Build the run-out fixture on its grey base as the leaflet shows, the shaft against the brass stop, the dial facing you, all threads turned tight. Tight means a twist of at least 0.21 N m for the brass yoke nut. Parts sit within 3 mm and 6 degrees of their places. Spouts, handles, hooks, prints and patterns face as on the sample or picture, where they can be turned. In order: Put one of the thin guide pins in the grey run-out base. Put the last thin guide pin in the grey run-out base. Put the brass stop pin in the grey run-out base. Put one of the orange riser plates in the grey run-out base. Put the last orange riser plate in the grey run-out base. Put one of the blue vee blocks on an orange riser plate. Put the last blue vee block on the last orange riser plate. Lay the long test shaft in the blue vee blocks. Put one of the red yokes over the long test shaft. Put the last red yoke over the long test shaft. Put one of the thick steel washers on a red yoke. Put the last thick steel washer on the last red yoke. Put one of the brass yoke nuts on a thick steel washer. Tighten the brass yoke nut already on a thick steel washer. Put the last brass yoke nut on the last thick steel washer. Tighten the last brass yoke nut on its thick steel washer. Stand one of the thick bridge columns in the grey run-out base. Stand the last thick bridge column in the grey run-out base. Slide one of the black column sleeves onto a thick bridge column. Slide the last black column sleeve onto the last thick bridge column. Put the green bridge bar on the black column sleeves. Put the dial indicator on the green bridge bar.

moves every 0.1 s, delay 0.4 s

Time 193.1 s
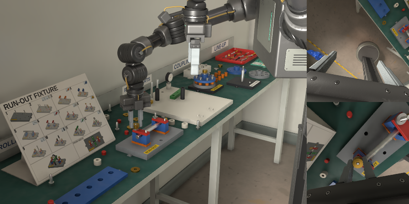C521 R482682633500600500598500519026e522594673 L527591534500600500503500600110e565512486

R500499500500556500500e500499500
R500499500500557500500e500499500
R500499500500556500500e500499501
R500499500500557500500
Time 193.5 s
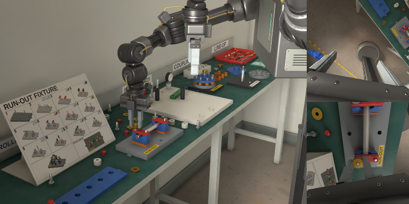C521 R482682633500600500583500444026e522593673 L527591534500600500503500600110e565512486

R500499500500556500500
R500499500500556500500e502506500
R500499500500552500500
R500499500500535500500
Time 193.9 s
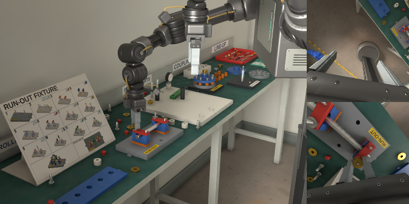C521 R482682633500600500518500402026e522594673 L527591534500600500503500600110e565512486

hold
hold
hold
hold
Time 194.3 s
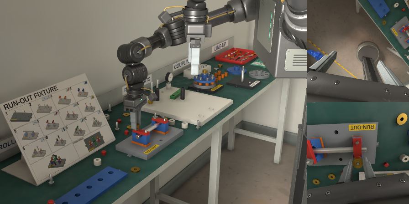C521 R482682633500600500447500415026e523596673 L527591534500600500503500600110e565512486

hold
R500498500
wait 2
R500498500500497500510
R500498500500490500509
R500498500500471500500
R501499501500453500500
R501500501500443500500
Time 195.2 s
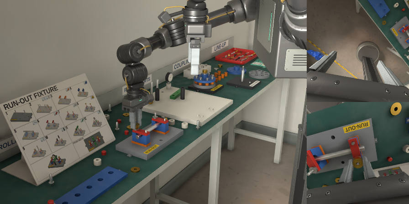C521 R482682633500600500442500418026e523596673 L527591534500600500503500600110e565512486

R501500500500441500500
R500500500500440500500e496487499
R500500500500441500500
R500500500500440500500
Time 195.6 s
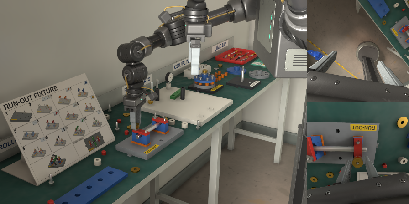C521 R482681633500600500485500401035e522594673 L527591534500600500503500600110e565512486

R501499500500440500500
R500499500500440500500
R500500500500441500500
R500500500500440500500e498484496
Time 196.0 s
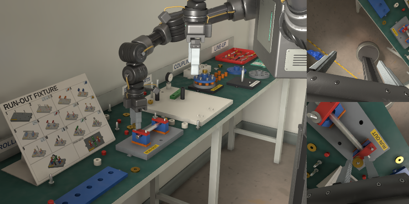C521 R482681633500600500563500422035e521589673 L527591534500600500503500600110e565512486

R500500500500440500500
R500499500500441500500
R501500500500441500500
R500499500500442501500
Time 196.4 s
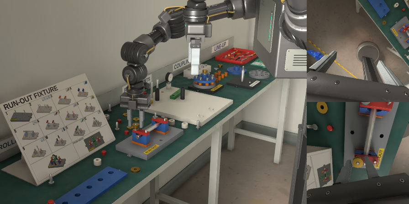C521 R482681633500600500600500496035e520584672 L527591534500600500503500600110e565512486

R500500500500441500500
R500500500500441500500e500495498
R500500500500440500500e501501502
R500500501500441500500e501501503
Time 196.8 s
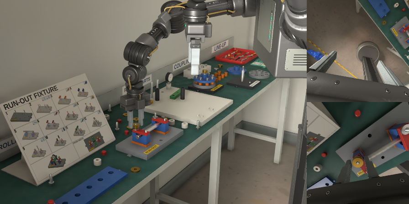C521 R482681633500600500570500571035e519579670 L527591534500600500503500600110e564512486

R500499500500441500500e500499500
R500499500500440500500e500497499
R500500500500440500500e501499501
R500500500500441500500e501501502
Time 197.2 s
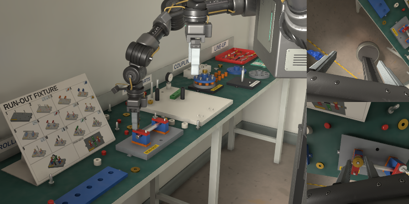C521 R482681633500600500494500600035e519578669 L527591534500600500503500600110e565512486

R500500500500441500500e500500500
R500500500500441500500e500500500
R500500500500444500488e500503501
R501500501500465500500
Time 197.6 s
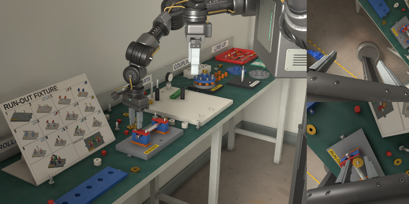C521 R482681633500600500422500562035e519577669 L527591534500600500503500600110e565512486

R500499500500491500500
R501500500500520500500
R501500499500542500500
R501500499500554500495
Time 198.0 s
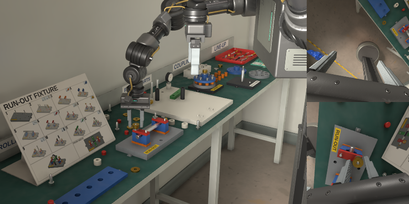C521 R482681633500600500401500489027e519578670 L527591534500600500503500600110e565512486

R501500500499556500500
R500500500499556500500
R500500500499556500500
R500499500500556500500
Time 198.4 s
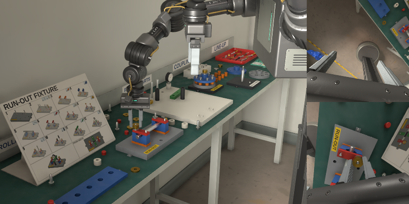C521 R482681633500600501403500523026e520581671 L527591534500600500503500600110e565512486

R500499500500556500500
R500499500500556500500
R500499500500556500500
R500499500499556500500
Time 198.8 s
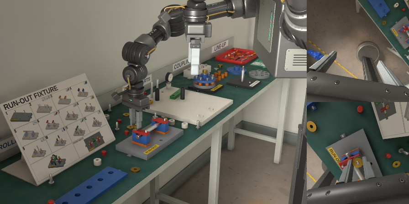C521 R482681633500600500447500585026e520586672 L527591534500600500503500600110e565512486

R500499500499556500500
R500499500500556500500
R500499500500553500500e501503499
R501500500500494500500e500499500
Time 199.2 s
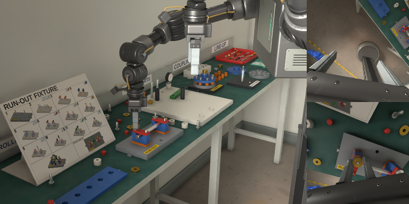C521 R482681633500600500523500597026e522591673 L527591534500600500503500600110e565512486

R501500500500474500500
hold
hold
hold
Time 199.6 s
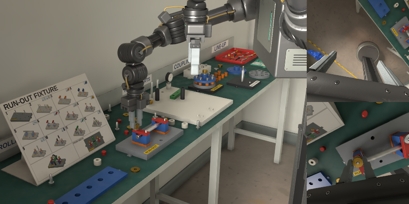C521 R482681633500600500579500561027e522593673 L527591534500600500503500600110e565512486

R501500500500508500490
R501500500500514500500
R500500500500512500500
R500500501500506500500
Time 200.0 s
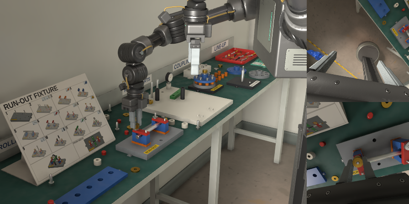C521 R482681633500600500562500579026e522593673 L527591534500600500503500600110e564512486

hold
hold
hold
hold
